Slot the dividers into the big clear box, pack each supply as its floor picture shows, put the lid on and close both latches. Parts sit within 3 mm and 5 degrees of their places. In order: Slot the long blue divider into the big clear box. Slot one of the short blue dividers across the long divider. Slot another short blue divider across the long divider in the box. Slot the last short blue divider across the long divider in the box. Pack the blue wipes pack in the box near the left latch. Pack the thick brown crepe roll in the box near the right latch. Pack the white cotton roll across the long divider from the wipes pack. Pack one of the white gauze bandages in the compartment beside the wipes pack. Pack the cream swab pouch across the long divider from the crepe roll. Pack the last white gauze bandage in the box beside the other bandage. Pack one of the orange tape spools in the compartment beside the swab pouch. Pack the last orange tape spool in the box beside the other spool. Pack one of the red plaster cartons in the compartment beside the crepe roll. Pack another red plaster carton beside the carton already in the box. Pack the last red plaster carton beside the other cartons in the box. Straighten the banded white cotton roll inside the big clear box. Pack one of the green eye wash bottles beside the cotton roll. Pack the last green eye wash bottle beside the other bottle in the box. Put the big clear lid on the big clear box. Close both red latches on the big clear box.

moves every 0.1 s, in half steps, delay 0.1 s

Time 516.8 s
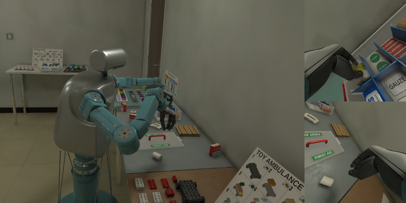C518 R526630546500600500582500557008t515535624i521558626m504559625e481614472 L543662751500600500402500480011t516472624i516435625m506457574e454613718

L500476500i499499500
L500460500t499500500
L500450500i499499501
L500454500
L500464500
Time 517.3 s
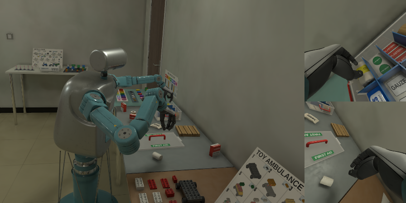C518 R526630546500600500582500557008t515535624i521558626m504559625e481614472 L543654751500600500402500480012t515472624i515434625m506457574e454611719

L500480500
hold
hold
hold
hold
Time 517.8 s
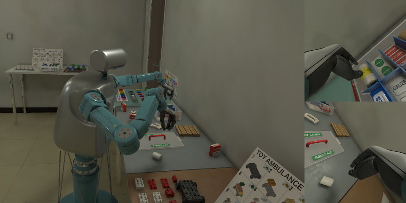C518 R526630546500600500582500557008t515535624i521558626m504559625e481614472 L543650751500600500402500480012t515472624i515434626m506457574e454610719

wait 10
Rt500499500i500502500m500499500
Rt499490502i499513502m500495496
Rt500477503i498527503m501484477
Rt500463500i496535500m502484460
Rt500463497i495529497m502492461
Ri496522495m501501472
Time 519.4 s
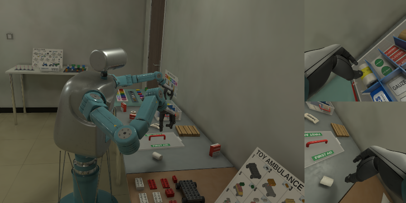C518 R526630546500600500582500557058t515496625i516597626m506542583e481614472 L543650751500600500402500480012t515472624i515434626m506457574e454610719

Rt500487497
Rm500501495
hold
R498504499501494498500t500508501i500495502
R496512501500480494500t500514501i500489502
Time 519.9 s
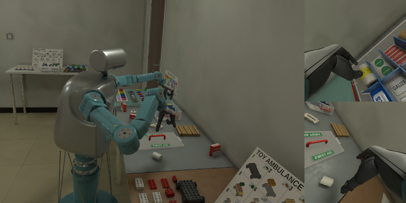C518 R526630546501600500580499560065t515493624i515603625m506544574e480615471 L543650751500600500402500480012t515472624i515434626m506457574e454610719

R494518500499468491500t500515501i500489502
R492520499499464489500t500511500i500488500
R492520499501464490500t500505500i500491500
R492522499499464489500t500503500i500501500
R492522499499464491500t500506500i500499500m500500498
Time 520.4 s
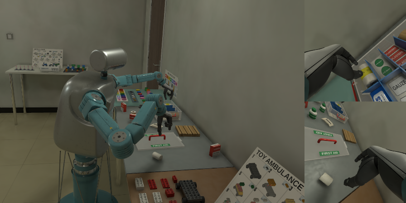C518 R524635546510600501558494581045t515506625i515589626m506544574e474618467 L543650751500600500402500480012t515472624i515434626m506457574e454610719

R492522499499464491500t500501500i500498500m500499500
R494520498499464489500t500502500i500497500m500500499
R494520498499464489500t500502500i500498500m500500498
R492522499499464491500i500498500m500500497
R492522499499464491500m500500497
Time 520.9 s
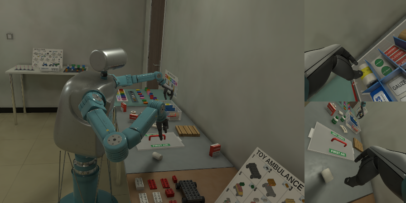C518 R522642546518598505525491596039t515510625i515586626m506543571e470620466 L543650751500600500402500480012t515472624i515434626m506457574e454610719

R492520499499464491500t500497500m500500502
R492520497499462489500m500500503
R492522497499462489500e494504498
R494522498499464491500
R494522500499464491500
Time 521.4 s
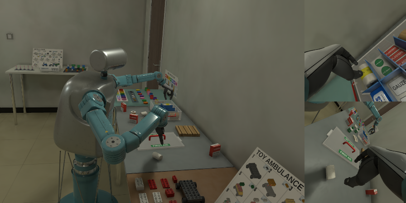C518 R521646545524596511494490599042t515508625i515586626m506543574e469622465 L543650751500600500402500480012t515472624i515434626m506457574e454610719

R492522499499464491500
R492520497499464489500
R494520498499464489500
R494522500499464491500
R494522500499464491500
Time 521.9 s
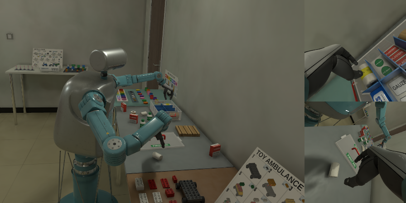C518 R519652545527594519460493592042t515508625i515586626m506543574e470625467 L543650751500600500402500480012t515472624i515434626m506457574e454610719

R494522498499464489500
R492522497499464489500
R492522497499464491500
R494520498499464491500
R496516499499472491500
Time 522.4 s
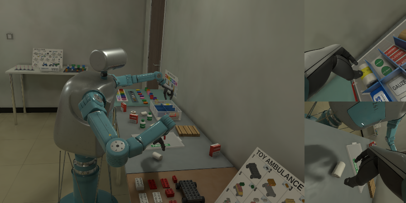C518 R517658545528591529430499571042t515508625i515586626m506543574e472629470 L543650751500600500402500480012t515472624i515434626m506457574e454610719

R498508499499486496500
hold
hold
R499518502
R501536503498500499500
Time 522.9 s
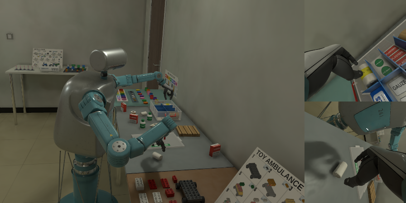C518 R517660545528591530427500569042t515508625i515586626m506543574e472629471 L543650751500600500402500480012t515472624i515434626m506457574e454610719

R501542503
R500538500
R498530499
R500522500
R500514500
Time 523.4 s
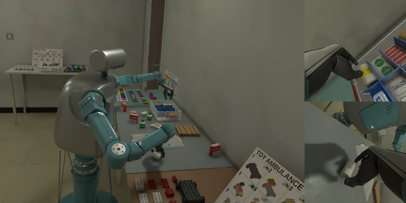C518 R517669546528591529427500569042t515508625i515586626m506543574e471633472 L543650751500600500402500480012t515472624i515434626m506457574e454610719

hold
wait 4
R502498501
hold
R499498502
hold
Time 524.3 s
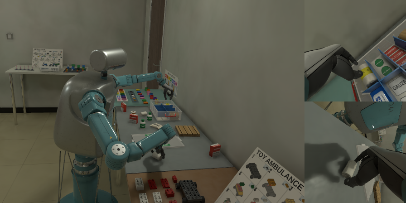C518 R517670546528591529427500569042t515508625i515586626m506543574e471633472 L543650751500600500402500480012t515472624i515434626m506457574e454610719

R500500500
Rt500502500
Rt500507500i500494500
Rt500501500i500501500
Rt500504500i500497500m500500499
Rt500501500i500500499m500500501
Rt500503500i500494500
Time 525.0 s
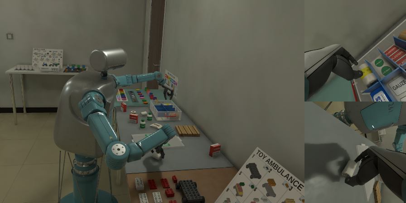C518 R517670546528591529427500569036t515512625i515583626m506543574e471633472 L543650751500600500402500480012t515472624i515434626m506457574e454610719

Rt500503500i500496500m500500501
Rt500504500i500495500
Rt500501500i500498500
Rt500505499i500494499m500500498
Rt500505499i500494499m500500497
